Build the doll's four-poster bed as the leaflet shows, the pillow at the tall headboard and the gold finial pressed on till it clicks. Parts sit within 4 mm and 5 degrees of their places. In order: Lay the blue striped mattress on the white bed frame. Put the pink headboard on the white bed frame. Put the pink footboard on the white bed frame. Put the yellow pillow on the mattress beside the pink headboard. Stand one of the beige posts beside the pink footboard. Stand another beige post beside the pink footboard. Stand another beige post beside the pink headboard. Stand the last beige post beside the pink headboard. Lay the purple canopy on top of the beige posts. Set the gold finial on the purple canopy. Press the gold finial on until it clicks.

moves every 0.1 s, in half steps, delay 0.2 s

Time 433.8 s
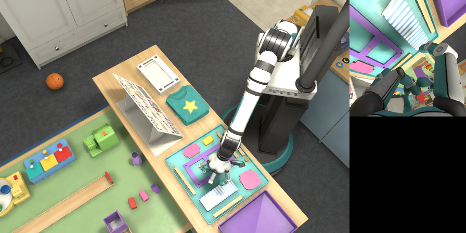C561 R537840357476593474418466455039t500528600i551484647m516522608r484522608l449484647e586708439

R529560464500496518500
R517552477498498513500
R506538489498498507500
R502524496
R500510500
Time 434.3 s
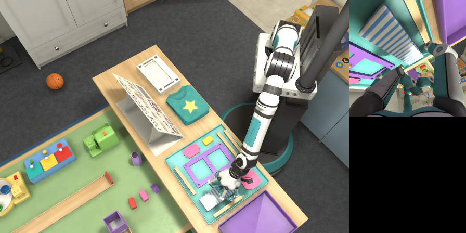C561 R544858346462589474427454450038t500528601i551484647m516522608r484522608l449484647e592725425

hold
hold
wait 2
R500498503
R497498503
hold
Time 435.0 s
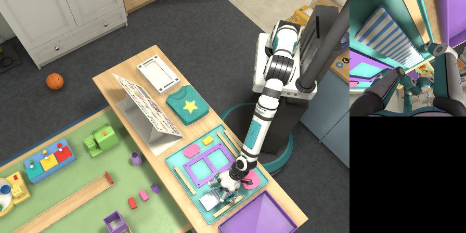C561 R544859345462589474427454450039t500528601i551484647m516522608r484522608l449484647e592726425

hold
R500500503
R499510501
R497522497499500501500
R497532497
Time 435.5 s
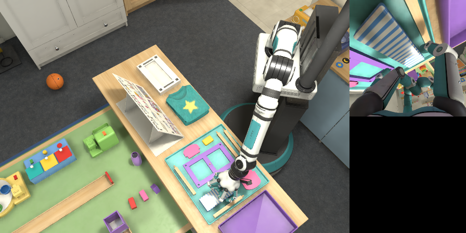C561 R544860345462589474427454450039t500528600i551484647m516522608r484522608l449484647e592726425

R497534500
R497526500
R500516503
R501506501
hold
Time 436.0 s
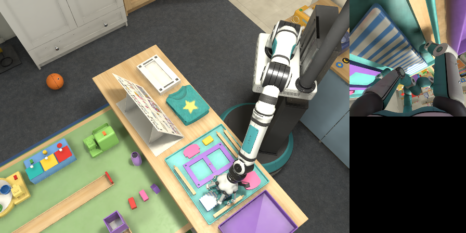C561 R543868344462588473427453450039t500528601i551484647m516522608r484522608l449484647e591733422

hold
hold
Ri491503500l509503500
hold
Ri491503500l509503500
Ri493502500l507502500
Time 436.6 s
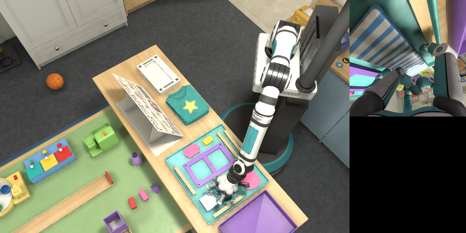C561 R543868344462588473427453450038t500528601i550484647m516522608r484522608l450484647e591734422

Ri491503500l509503499
Ri490502499l510503499
Ri488502498l512502498
Ri486501497l513501497
Ri486500497l514500497
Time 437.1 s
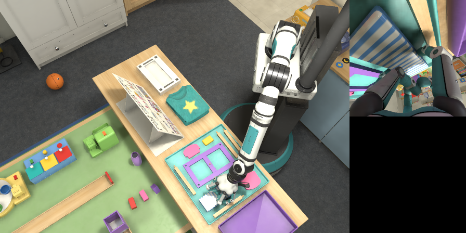C561 R543868344462588473427453450039t500528600i543487648m516522608r484522608l457487647e591734422

Ri486499497l514499497
hold
hold
R501486504
R501474507500502500500
R499466523501508499500
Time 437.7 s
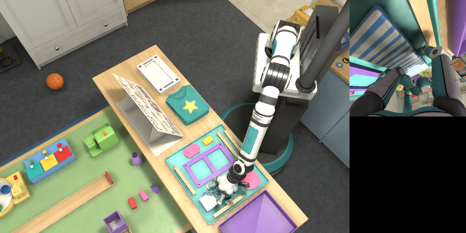C561 R543867344462588473427453450039t500528601i542486648m516522608r484522608l457486648e591733422

R495464542502514496500
R489462566500520494500
R485464585501524492500
R481468597501526492500
R480472601502526493500
